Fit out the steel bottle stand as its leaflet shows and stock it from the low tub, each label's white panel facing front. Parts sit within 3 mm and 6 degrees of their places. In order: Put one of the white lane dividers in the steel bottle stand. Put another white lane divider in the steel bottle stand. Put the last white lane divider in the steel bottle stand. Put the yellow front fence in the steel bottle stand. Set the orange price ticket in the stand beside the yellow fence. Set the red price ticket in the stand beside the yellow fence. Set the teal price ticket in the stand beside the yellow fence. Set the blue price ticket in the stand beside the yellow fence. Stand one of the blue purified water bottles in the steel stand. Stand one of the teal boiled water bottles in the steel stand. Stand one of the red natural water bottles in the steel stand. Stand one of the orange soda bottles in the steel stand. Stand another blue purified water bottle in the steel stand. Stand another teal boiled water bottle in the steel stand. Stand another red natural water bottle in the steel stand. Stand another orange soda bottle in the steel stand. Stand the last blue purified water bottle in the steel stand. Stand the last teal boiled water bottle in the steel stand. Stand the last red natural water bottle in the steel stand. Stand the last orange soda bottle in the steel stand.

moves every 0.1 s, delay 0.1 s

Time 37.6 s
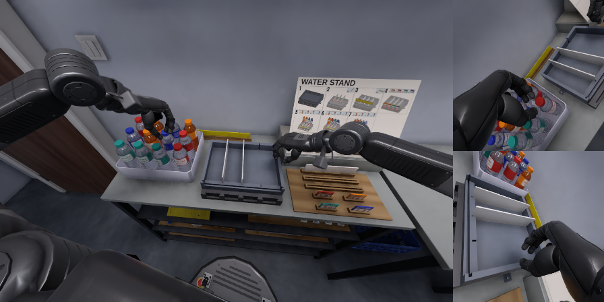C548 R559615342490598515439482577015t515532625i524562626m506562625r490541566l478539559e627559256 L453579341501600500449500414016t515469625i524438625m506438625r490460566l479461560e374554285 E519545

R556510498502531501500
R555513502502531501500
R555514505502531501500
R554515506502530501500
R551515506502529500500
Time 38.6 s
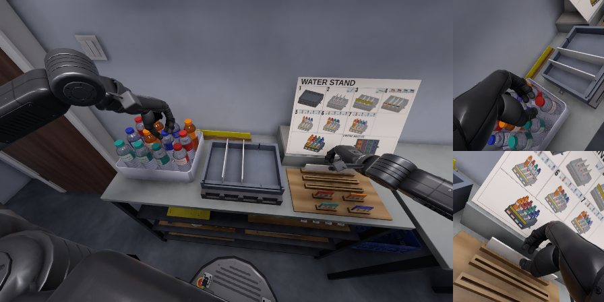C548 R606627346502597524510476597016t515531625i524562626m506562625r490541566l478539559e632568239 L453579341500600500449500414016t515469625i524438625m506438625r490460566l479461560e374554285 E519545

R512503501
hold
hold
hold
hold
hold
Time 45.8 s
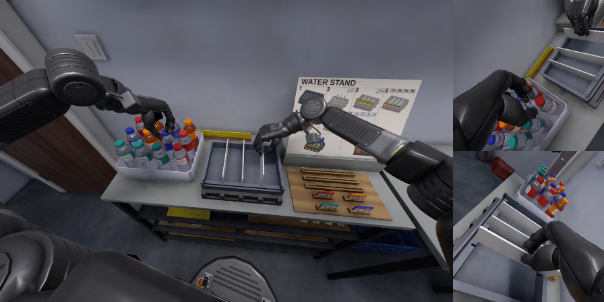C548 R535614351489599499402490517000t515540625i524554626m507555625r490543556l478542550e601565283 L453579341500600500449500414016t515469625i524438625m506438625r490460566l479461560e374554284 E519545

R500500499500499500500
R500501499499497500500
R500502499
R501502499
R500502499
R500501499
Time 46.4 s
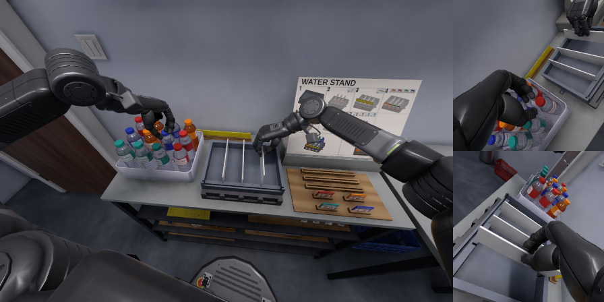C548 R535616351489599498402490514000t515540625i524554626m507555625r490543556l478542550e600566283 L453579341500600500449500414016t515469625i524438625m506438625r490460566l479461560e374554284 E519545

R500501498
R502501498
R502502499
R501502499
hold
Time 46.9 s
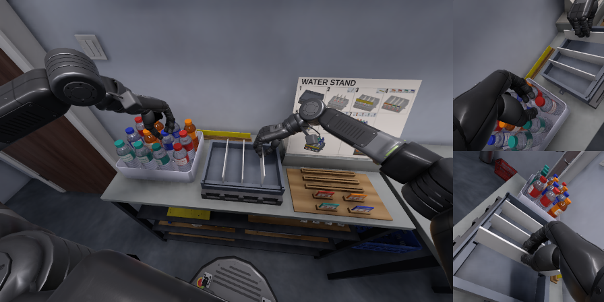C548 R535617351489599498402490514000t515540625i524554626m507555625r490543556l478542550e600567283 L453579341500600500449500414016t515469625i524438625m506438625r490460566l479461560e374554284 E519545

hold
hold
R500503499500500499500
R500508499
R500510499
R501508499e498502502
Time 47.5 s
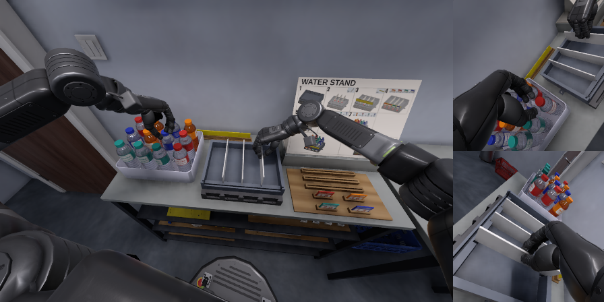C548 R535620351490600498401491514000t515540625i524554626m507555625r490543556l478542550e599569284 L453579341500600500449500414016t515469625i524438625m506438625r490460566l479461560e374554284 E519545

R501507499e499500501
R501508499500500500500
R500508499
R500507499
R501504499
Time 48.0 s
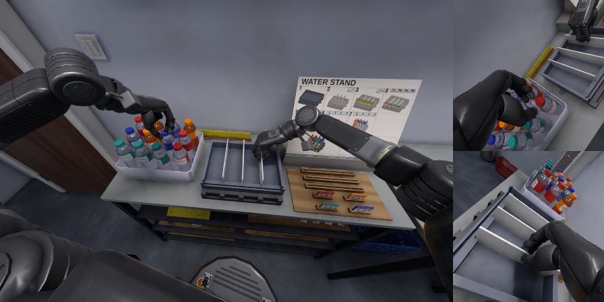C548 R535624351490600498401491514000t515540625i524554626m507555625r490543556l478542550e598570284 L453579341500600500449500414016t515469625i524438625m506438625r490460566l479461560e374554284 E519545

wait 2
Rt501507498i500496499m500498499
Rt501500500i500499500m500499500
Rt500499500i500501500m500501500
Rt500498500i499502500m500502500
Rt500498500i499503500m500503500
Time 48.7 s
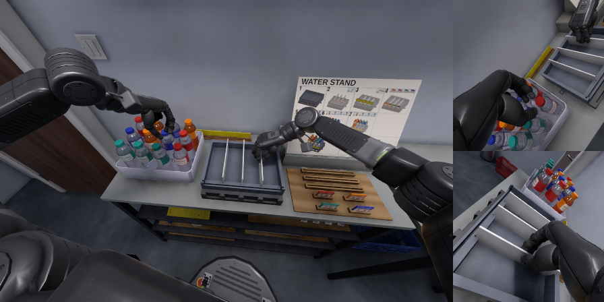C548 R535625351490600498401491514002t515539625i524555626m507556625r490543556l478542550e598570284 L453579341500600500449500414016t515469625i524438625m506438625r490460566l479461560e374554285 E519545

Rt500497500i499503500m500503500
Rt500493499i500506499m500506500r500498504l500498503
Rt500495499m500504500l500499503
Ri501503499m500501500r500498507l501498506
Rl501499503
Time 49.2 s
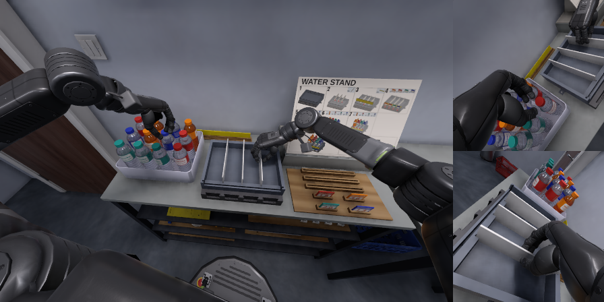C548 R535625351490600498401491514015t515532624i523562625m507562625r490541560l478541554e598570284 L453579341500600500449500414016t515469625i524438625m506438625r490460566l479461560e374554284 E519545

R500494499l501498503 L505506507501498500500
R500485499r500500502l501499503 L514518522503494499500
R503476495500503502500r500500502 L520529535504491498500
R509470488501508505500l500500502 L523532540504490498500
R518473476503516510500m500501500r500500502 L523532539505490498500
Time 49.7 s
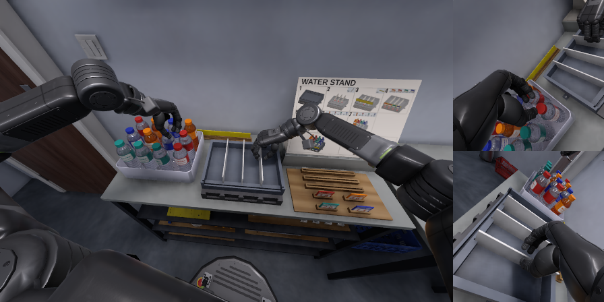C548 R536617349488599499403488519014t515532624i524562625m507561625r490541565l479539559e603567281 L460589353502600504458505409016t515469625i524438625m506437625r490460566l479461560e379556294 E519545

R526483463506523515500l500500501e561503441 L523531538506490498500
R532494453508529518500e564507423 L522531537506490498500
R533498449511531519500e556505413 L522531538506490498500
R527499454511528516500t500499500e540500422 L519528534505491499500
R518499466508520512500e524496444 L514521526504493499500e519509519
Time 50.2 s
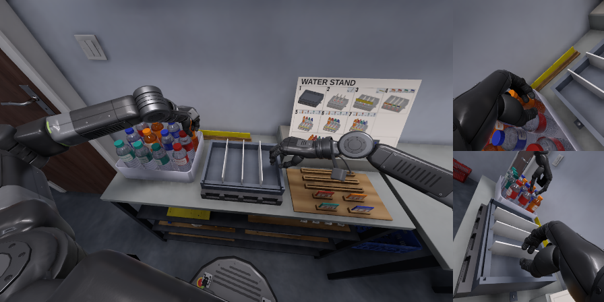C548 R548613332468592522425461553015t515532624i524562625m507562625r490541566l479539559e630568245 L469604372504599512472513405016t515469625i524437625m506437625r490460566l479461560e390563309 E519545

R511499479506513508500 L509514518503495499500
R508500485505510505500 L506510515503496499500
R508500484505509504500 L507510513502497500500
R507498482505508505500 L508510513502496500500
R507499482505509505500 L508511513502496500500
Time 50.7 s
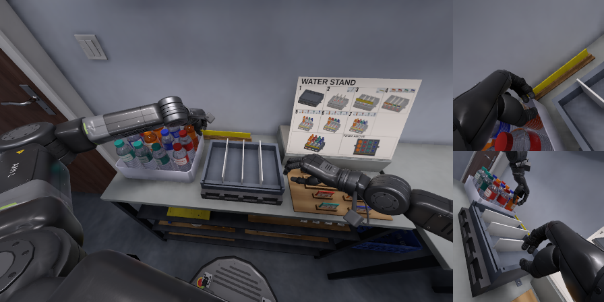C548 R554612322464584539443446563016t515531624i524562625m507562625r490541566l479539559e635568229 L474611381504599516480517404016t515469625i524437625m506437625r490460566l479461560e397566314 E519545

R509499484505510504500 L509512514502496500500
R510500484505510503500 L509512515502497500500
R509500485506510503500e493525464 L509513516503497500500
R509500484506510503500 L509514517503497500500
R509500484506510504500 L510514519
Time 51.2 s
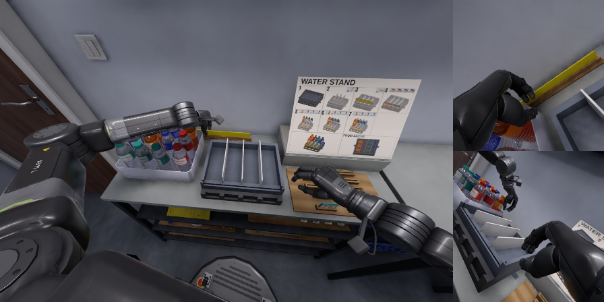C548 R558612315466578553458437566016t515531624i524562625m507562625r490541566l479539559e632583210 L479618389502598520486520403016t515469625i524437625m506437625r490460566l479461560e404571319 E519545

R509500484506510503500 L511515520
R509500484507510503500e482524464 L511516521
R507500489505508502500 L512517522500499499500
L512518523
L511515521
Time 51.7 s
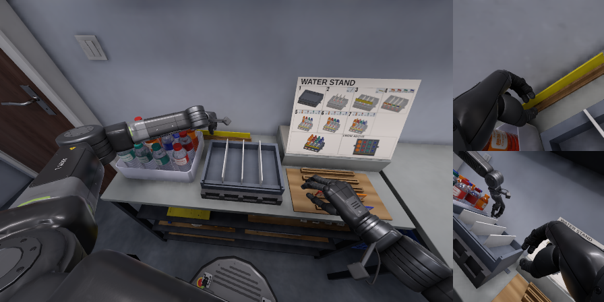C548 R562611308471570565472429565016t515531624i524562625m507562625r490541566l479539559e625592196 L485627401503598520488520403016t515469625i524437625m506437625r490460566l479461560e415576324 E519545

L509513517e517503507
L505507509
L502502503
hold
hold
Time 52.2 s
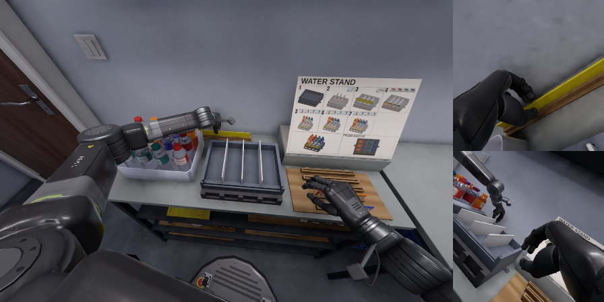C548 R562611308471571565472429565016t515531624i524562625m507562625r490541566l479539559e625592196 L488631405503598520488520403016t515469625i524437625m506437625r490460566l479461560e419577326 E519545

hold
L499499500
hold
L498499500
R499499500
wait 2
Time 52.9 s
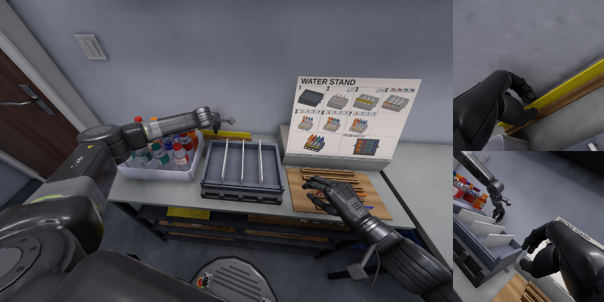C548 R562611308471571565471429565016t515531624i524562625m507562625r490541566l479539559e625592196 L487631406503598520488521403016t515469625i524437625m506437625r490460566l479461560e419577325 E519545

hold
L500506503
L501513506501500501500
L501518507
L501517505
L500511503
